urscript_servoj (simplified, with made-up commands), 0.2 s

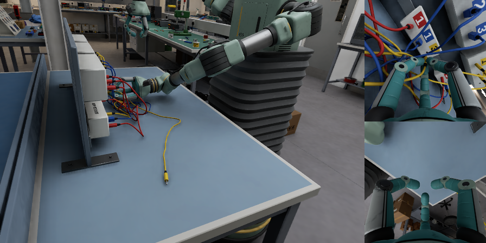R joints 126 41 -127 96 -92 91 -90, 512 -275 230, 0 0 -100, 28 -96 0, 26, tips 0 -21 132, 18 11 133, -18 10 133. L joints 68 -3 -116 67 16 -98 -30, 688 -47 57, 100 6 -5, 5 0 100, 3, tips 0 11 147, 8 -6 147, -6 -5 146. Torso joints 400. Base. Camera 839 827 384, -42 -78 -46, -90 44 8
right: servoj([2.1960, 0.7175, -2.2211, 1.6734, -1.6079, 1.5955, -1.5771])
right: rq_move(208)
right: set_thumb([0.000, -0.021, 0.132])
right: set_index([0.018, 0.011, 0.133])
right: set_middle([-0.018, 0.010, 0.133])
left: servoj([1.1929, -0.0611, -2.0306, 1.1619, 0.2747, -1.7074, -0.5168])
left: rq_move(249)
left: set_thumb([0.000, 0.011, 0.147])
left: set_index([0.008, -0.006, 0.147])
left: set_middle([-0.006, -0.005, 0.146])
set_torso([0.400])
set_base([0.000, 0.000, 0.0000])

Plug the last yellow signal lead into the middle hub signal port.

right: rq_move(207)
right: set_thumb([0.000, -0.022, 0.132])
left: servoj([1.1944, -0.0634, -2.0339, 1.1510, 0.2723, -1.6961, -0.5168])
left: rq_move(255)
left: set_thumb([0.000, -0.001, 0.142])
left: set_index([-0.006, 0.003, 0.139])
left: set_middle([0.005, 0.003, 0.139])
